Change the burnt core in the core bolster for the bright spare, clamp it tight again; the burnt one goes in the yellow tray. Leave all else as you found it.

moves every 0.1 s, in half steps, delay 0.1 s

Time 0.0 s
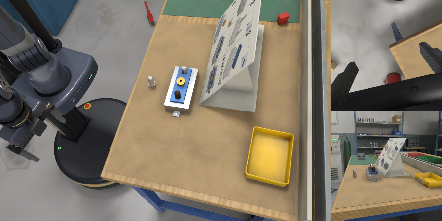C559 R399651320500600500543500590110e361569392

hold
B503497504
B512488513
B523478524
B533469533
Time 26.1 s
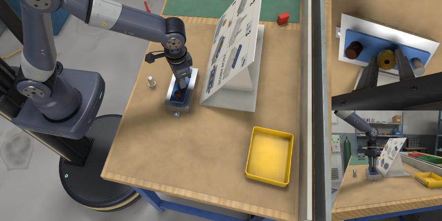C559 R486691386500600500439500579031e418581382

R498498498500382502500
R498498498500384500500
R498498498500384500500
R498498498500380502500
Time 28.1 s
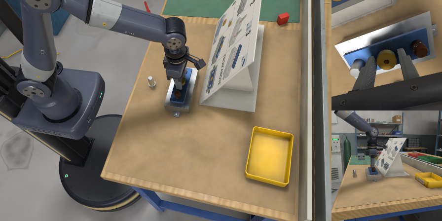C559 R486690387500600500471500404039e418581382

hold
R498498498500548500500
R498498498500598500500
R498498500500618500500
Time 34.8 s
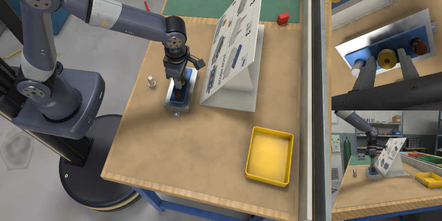C559 R486690386499600500439500421039e418582382

R498498500498616498500
R498498500500616500500
R498498500500616500500
R498498498500616500500
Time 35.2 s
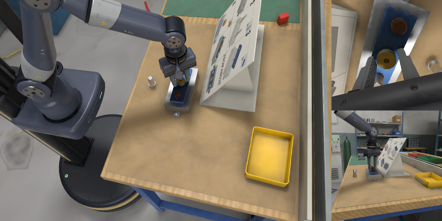C559 R486690387500600500401500486039e417581382

R498500500500614500500
R498500500500616500500
R498498500500618500500
R498498498500614500500
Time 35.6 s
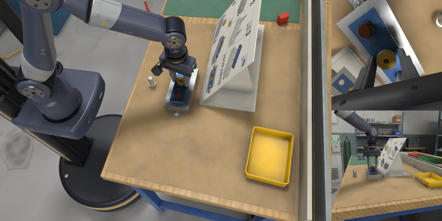C559 R485690387500600500426500567039e417581382

R498498498500614500500
R498500500500616500500
R498498500500618500500
R498498500500614500500
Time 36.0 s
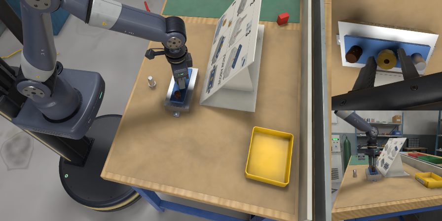C559 R485690387500600500516500599039e418581382

R498498498500614500500
R498500498498616500500
R498500500498614500500
R500498500500614498500
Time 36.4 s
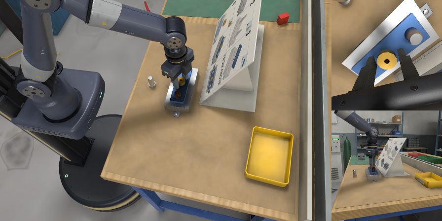C559 R485690386499600500580501560039e418582382

R498498500500616498500
R498498498500618500500
R498498500500614500500
R498500500500590500500
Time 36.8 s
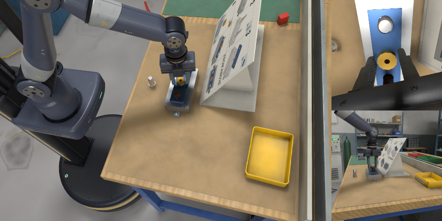C559 R486690387500600500594500467039e418581382

R498500500500562500461
R498498498500532500500
hold
hold
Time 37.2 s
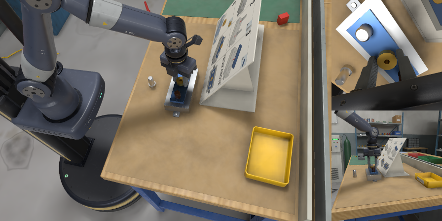C559 R486690387499600500581501441032e418582382

hold
hold
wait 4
R496496497500452500500
R496494497500404500500
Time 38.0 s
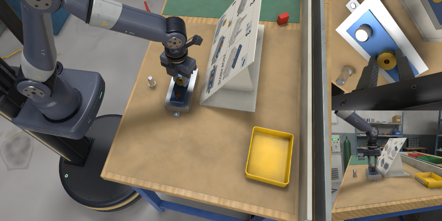C559 R486690387500600500589501454031e418582382

R496494497500386500500
R496492497500384500500
R498492498500382500500
R498492498502384500500
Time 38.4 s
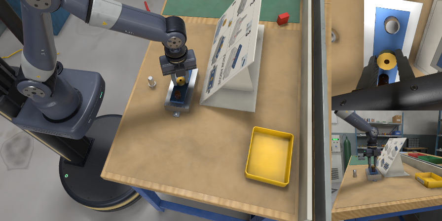C559 R485690387500600500588500548031e417581382

R498492498502386500500
R498492498500386500500
R498492498500384500500
R498492498500384500500
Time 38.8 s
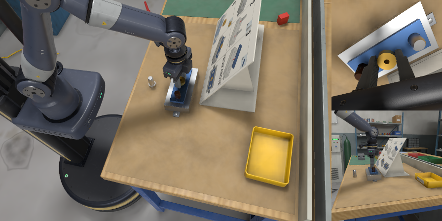C559 R485690386500600500519500598031e417581382

R498492498500382500500
R498492498500384500500
R498492498502384500500
R498492498502384500500
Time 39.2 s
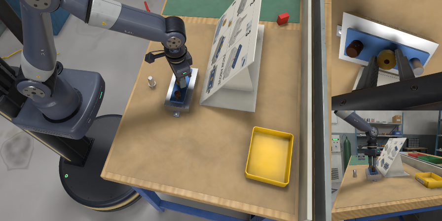C559 R485690386500600500436500577031e417581382

R498492498500384500500
R498492500500384500500
R498492500500382500500
R498492500500384500500
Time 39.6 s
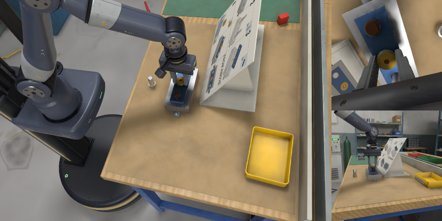C559 R486690386500600500400500500031e417581382

R498492500500384500500
R498492500500382502500
R496492499500386502500
R496500499500388500500
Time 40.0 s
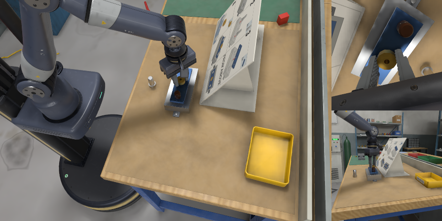C559 R486689386500600500436500423031e417581382

R496500497502410500500
R498500498502436500500
R498500500500468500500
R498498500
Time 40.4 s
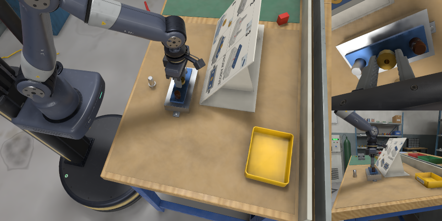C559 R486689386500600500471500404031e417581382

hold
hold
R495470503
R491446517500504500500
R477454553500530500500
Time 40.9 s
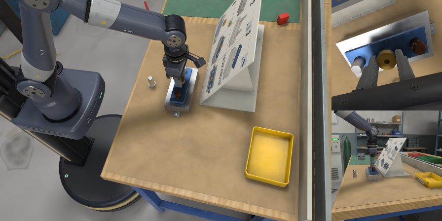C559 R485683388500600500470500405031e414579382

R462478589500560500500
R454490612500576500500
R454500612500576500500
R461522595500564500500
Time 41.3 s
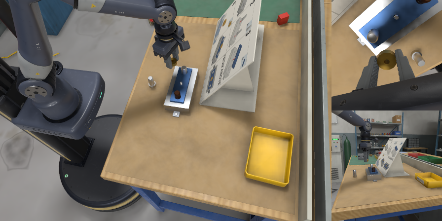C559 R477681407500600499432500427031e408577390

R469544574502550500500
R480568543502528500500
R491580519
R497576504
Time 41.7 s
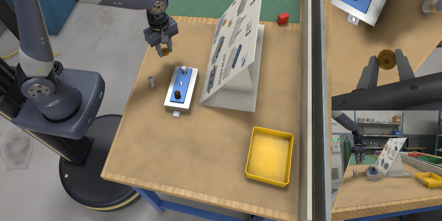C559 R471694421499600500413499451031e413580397

R498562500
R498536498
R498514498500502498513
hold
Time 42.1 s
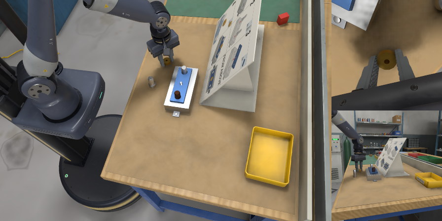C559 R471704421500600500413500451033e417584399

R498498498500500500500
hold
hold
hold
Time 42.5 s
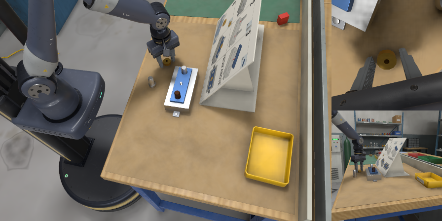C559 R471704421500600500413500451044e417584399

R498472500
R498442498
R502414490
R506400477500504500524
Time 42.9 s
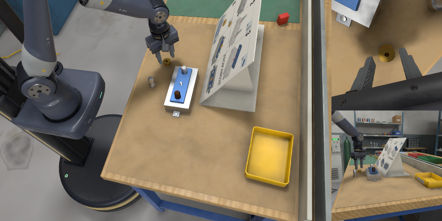C559 R472690420500600500413500451044e411580396

R517420448500530500500
R530450418500558500500
R540478397500570500500
R541494391500568500500
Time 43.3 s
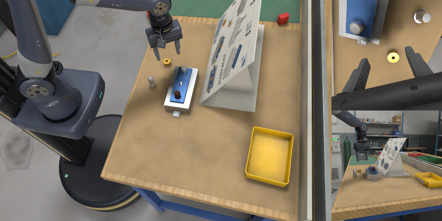C559 R478680405500600500401500485068e408577388

R535504401500566500500
R528514418500558500500
R519532448498534500500
R509550471
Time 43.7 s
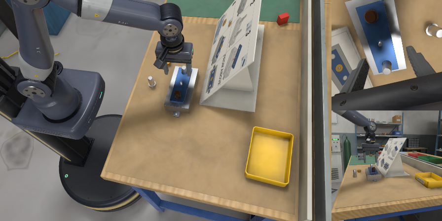C559 R485684388500600500403500525068e414579382

R502552490
R499546496
R498530500
R498514500500500500460
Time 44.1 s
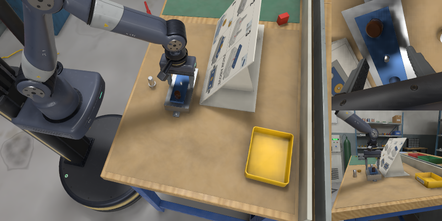C559 R485694386500600500403500525068e419583382

R498504500500500500460
R498500500500500500460
R498498500500500500460
R498498500500500500490
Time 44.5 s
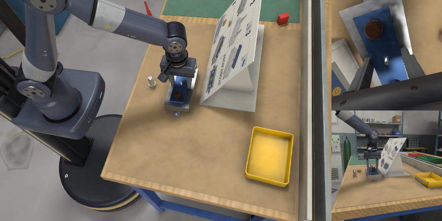C559 R485694386500600500403500525050e420583382

R498498500500500498490
R498498500500500500490
hold
hold
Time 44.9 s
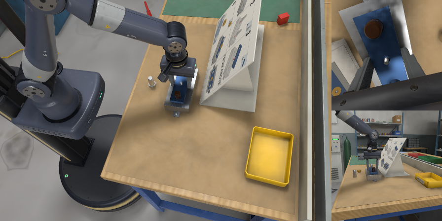C559 R485694386499600500403500525050e420583382

R498480498
R498464498
R498452500
R496448497
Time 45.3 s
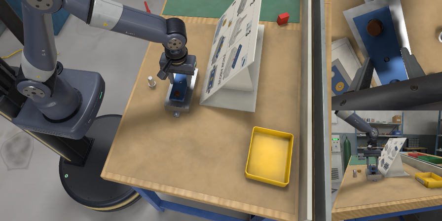C559 R485689386499600500403499525050e417581382

R488446488
R472450473
R444468450
R423486428
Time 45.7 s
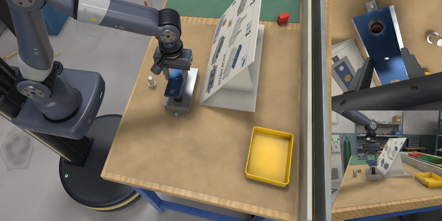C559 R479680380500600500403500525050e408576379

R413494418
R411496418
R414500420500500500500
R422508426
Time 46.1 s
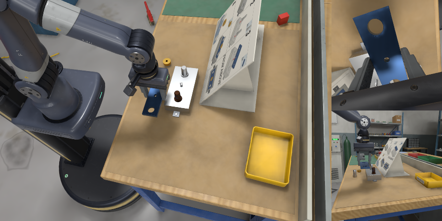C559 R459680360500600500403500525050e394571374

R439534443
R467558470
R486574487
R495578495
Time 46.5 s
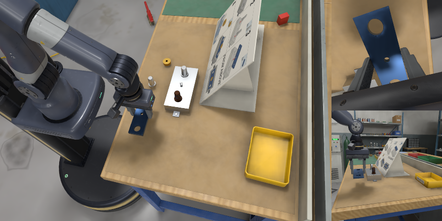C559 R452692354500600500403500525050e397572371

R498566500
R498550500
R498528500
R498512500500500500516
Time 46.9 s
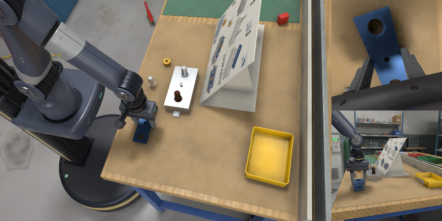C559 R452704354500600500403500525051e406576368

hold
R500500500
hold
R498500500
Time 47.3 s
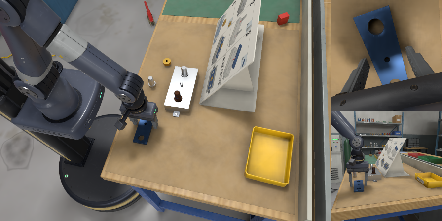C559 R452705354500600500403500525066e407576367

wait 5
R500500500
hold
R500500500
hold
hold
R500472500
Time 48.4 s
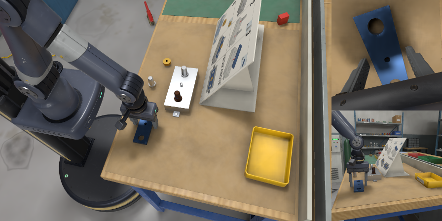C559 R452704354499600500403499525066e407576367

R500440502
R509412508
R520404516502506498472
R526428525509536495500
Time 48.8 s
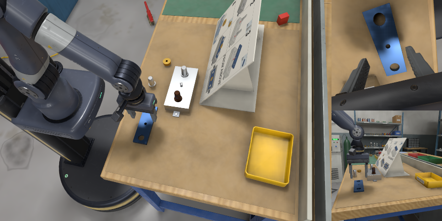C559 R455687356501600500404500527063e395571372

R531464530517570493500
R541486533520586487500
R548494537519588483500
R554498540516590478500
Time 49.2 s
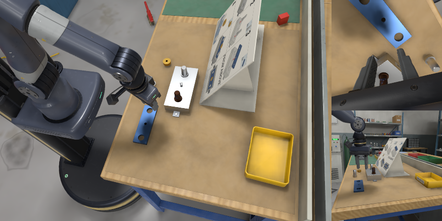C559 R465682364516598510442501582038e393571373

R554500538512588478500
R551500535508582477500
R546500528504574478500
R539500523503562480500
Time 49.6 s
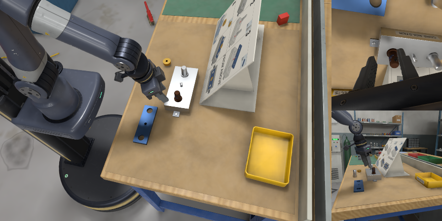C559 R476683372535594500498501600038e393570377

R529500519501550484500
R520498514500534490500
R509498506501516494500
hold
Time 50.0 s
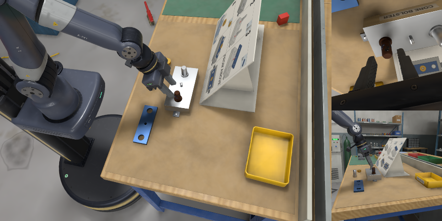C559 R479683374540591492519500598038e395571379

hold
hold
R507518497
R515538494500500502500
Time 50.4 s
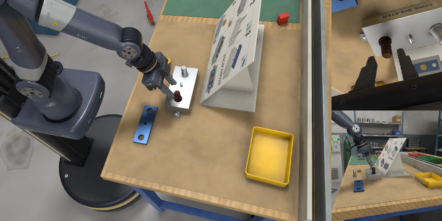C559 R480685374540591493519500598038e396571379

R519544495
R517540497
R509526497
R505510497
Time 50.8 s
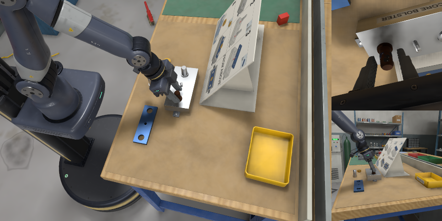C559 R483693373539592492519500598038e405575378

R500502498
hold
R498498500500500500462
hold
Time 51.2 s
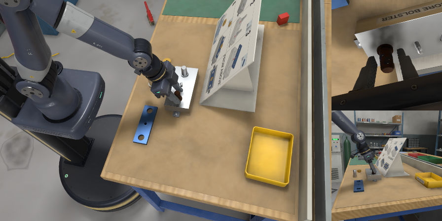C559 R484693373539592492519500598035e406575378

hold
hold
hold
hold
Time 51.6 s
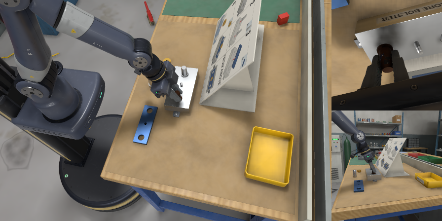C559 R484693373539592492519500598020e406575378

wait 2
R498478500
R500454498
R507432485
R518422467
R536444435500504498500
